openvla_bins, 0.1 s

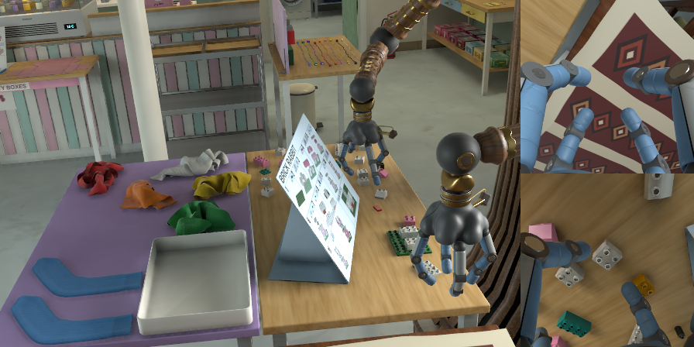R 350 -15 2052, 8 91 41, -98 13 -11, 61, tips 0 -40 178, 146 0 158, 0 41 178, -143 0 160. L 403 218 1271, 8 91 41, 99 -4 -11, 60, tips 0 40 179, 40 0 179, 0 -40 179, -40 0 179. Base. Camera 909, -8 -91 -41

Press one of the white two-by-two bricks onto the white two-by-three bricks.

129 134 131 128 126 127 70 128 128 128 128 128 128 128 128 128 128 128 128 128 128 128 128 128 128 79 128 128 128 128 128 128 128 128 128 128 128 128 128 128 128
